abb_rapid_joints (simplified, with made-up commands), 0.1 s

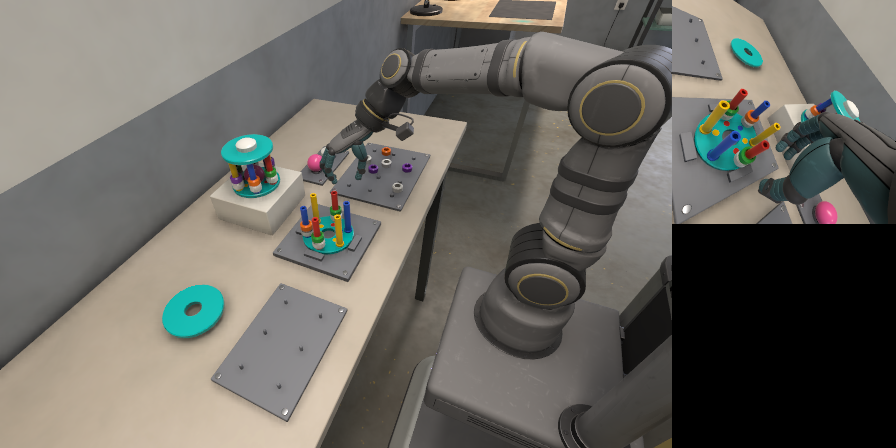R joints 1 -7 -23 112 33 55 -69, 430 -70 121, 1 0 -100, 86 50 1, 36, tips 13 15 105, 18 63 105, 3 64 106. Torso joints 434. Base. Camera 163 454 545, 36 -63 -68, -90 -44 -7
MoveAbsJ [0.6,-6.9,-23.1,111.9,33.1,55.5,-68.8], v10, fine, tool0;
g_MoveTo 35.6;
Set_thumb [12.5,15.5,104.5];
Set_index [18.3,63.2,105.1];
Set_middle [3.1,64.1,105.7];
Set_torso [434.2];
Set_base [0.0,0.0,0.0];

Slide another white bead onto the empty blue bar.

MoveAbsJ [5.0,-5.8,-29.6,113.4,35.5,59.6,-79.9], v300, fine, tool0;
g_MoveTo 35.7;
Set_thumb [12.7,15.2,104.5];
Set_index [18.2,63.3,105.0];
Set_middle [3.1,64.2,105.7];
Set_base [0.1,0.0,0.0];
